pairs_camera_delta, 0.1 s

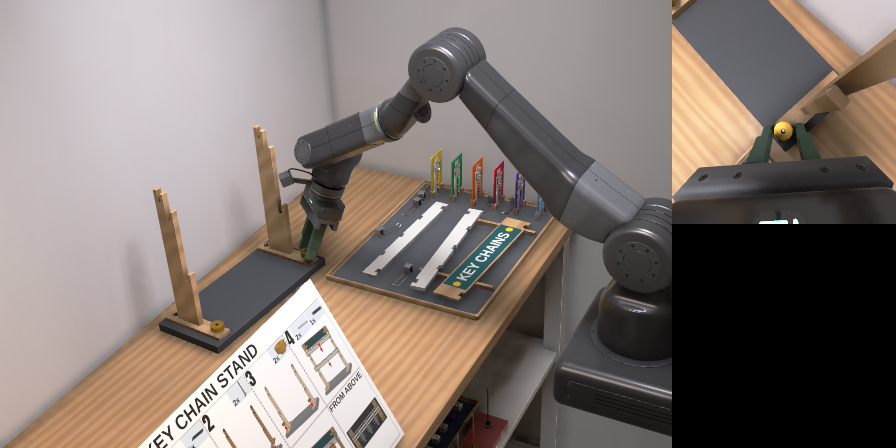R -57 50 2003, -28 88 40, -30 -47 83, 33. Base. Camera 1107, -8 -86 -51

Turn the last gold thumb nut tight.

position x=+0 y=+0 z=+1 rotation rx=-2.0 ry=-19.8 rz=-11.8
